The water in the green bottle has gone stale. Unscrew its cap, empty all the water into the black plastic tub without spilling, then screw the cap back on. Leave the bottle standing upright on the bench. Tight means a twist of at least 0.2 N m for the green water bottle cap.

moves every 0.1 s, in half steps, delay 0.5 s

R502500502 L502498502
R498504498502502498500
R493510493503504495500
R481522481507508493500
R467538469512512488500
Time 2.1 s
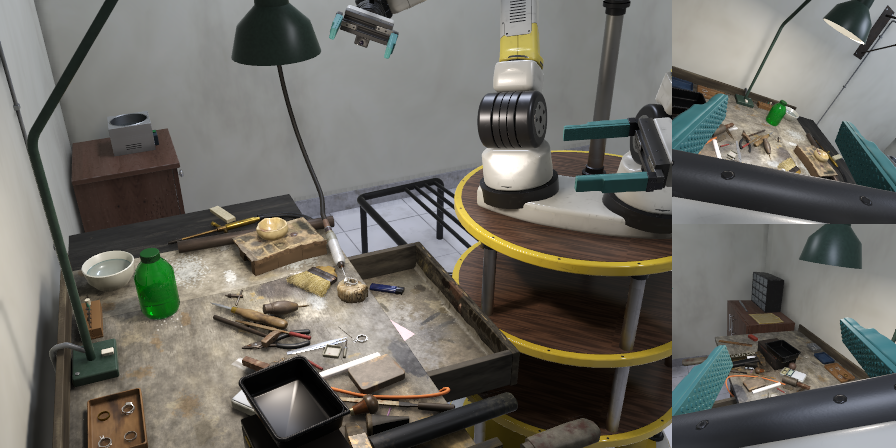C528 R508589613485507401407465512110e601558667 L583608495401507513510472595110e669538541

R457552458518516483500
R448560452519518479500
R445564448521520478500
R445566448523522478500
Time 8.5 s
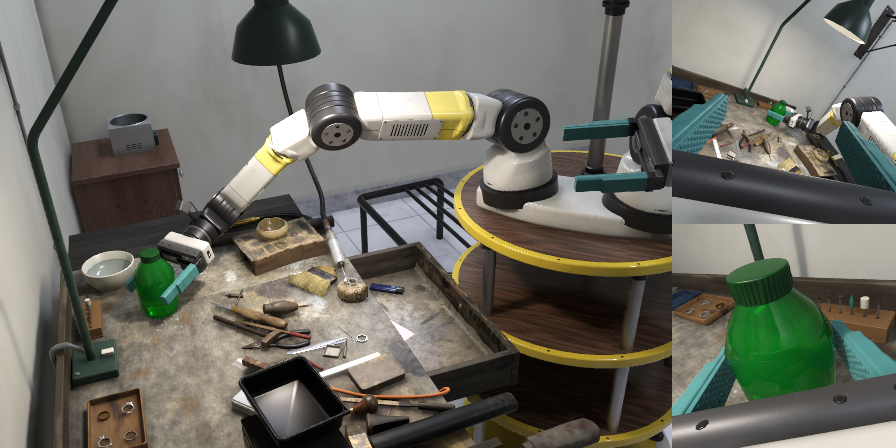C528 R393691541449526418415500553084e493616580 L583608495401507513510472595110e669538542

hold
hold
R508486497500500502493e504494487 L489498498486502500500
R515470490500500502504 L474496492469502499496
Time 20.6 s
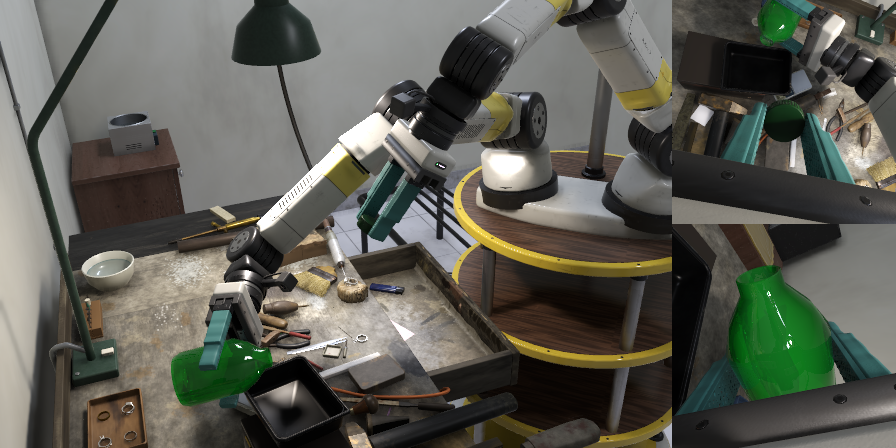C528 R449664438488521403487403480078e527602531 L505621470445583490467489594037e600555544

R506498499502498510500
R504498499500498510500
R504498499500498510500
R504496501502498510500
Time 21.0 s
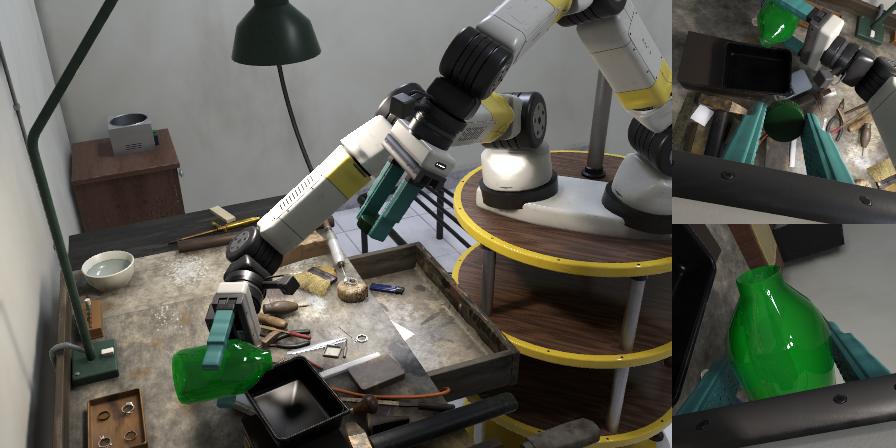C528 R449664438489521403495402480078e528603530 L505621470445583490467489594037e600555544

R506496501502498510500
R504496501500498510500
R504498499500498510500
R504496499500498510500
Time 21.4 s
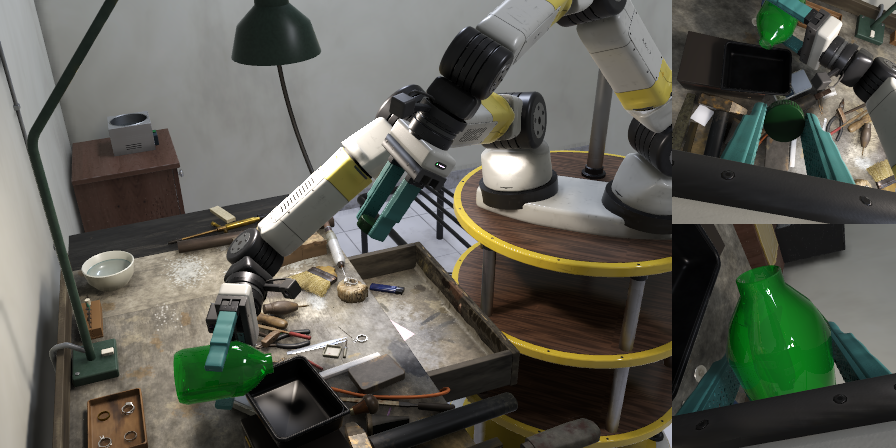C528 R449665437488520403503402479078e528604529 L505621470445583490467489594037e600555544

R506496499500498512500
R506496501502498512500
R506496501502498510500
R506496501500498512500
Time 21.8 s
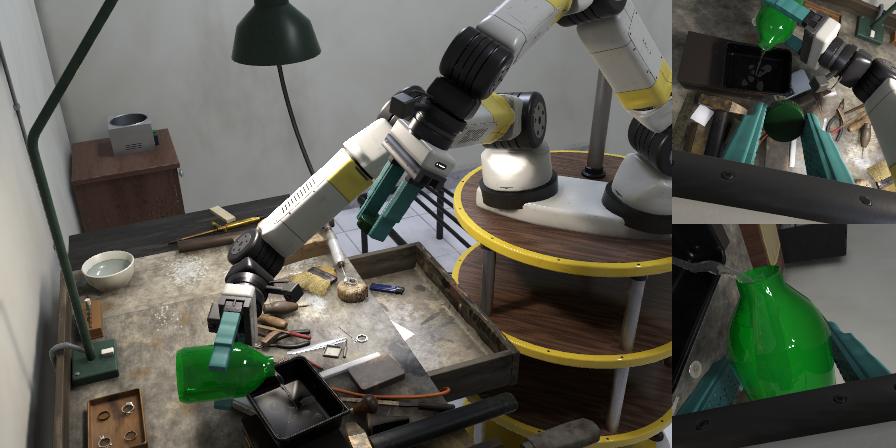C528 R450665437488520403510403479078e529604529 L505621470445583490467489594037e600555544

R506496501500498512500
R508496499500498512500
R508496499500498512500
R510498500500498514500
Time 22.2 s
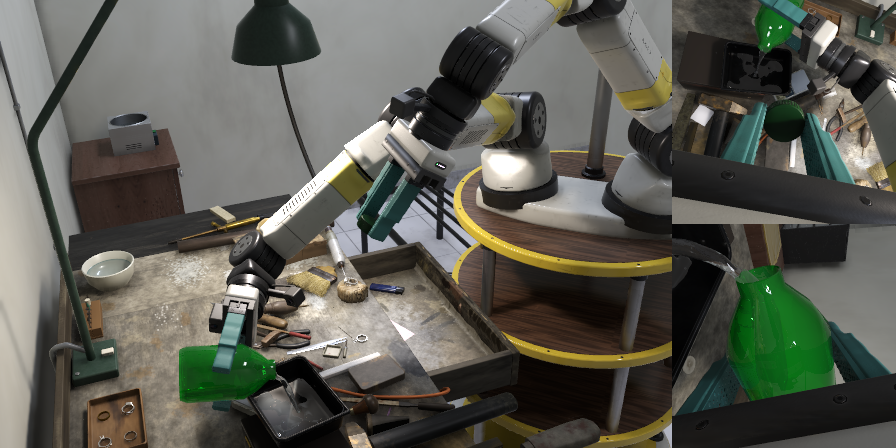C528 R450665437488519403518404479078e529604528 L505621470445583490467489594037e600555544

R510498500500498514500
R510496500500496514500
R510496500502496516500
R510496500503498518500
